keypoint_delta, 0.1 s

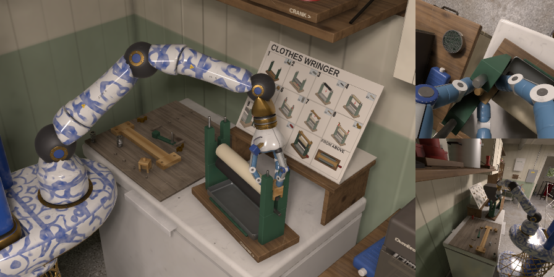R 166 889 1112, 15 93 -32, -53 35 77, 30, tips 0 -21 146, 21 11 147, -21 11 147. Base. Camera 1121, -1 56 83, 100 1 0

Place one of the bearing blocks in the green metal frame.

R500502500502499497498502504t500499500i501501500m499501500 B500500500
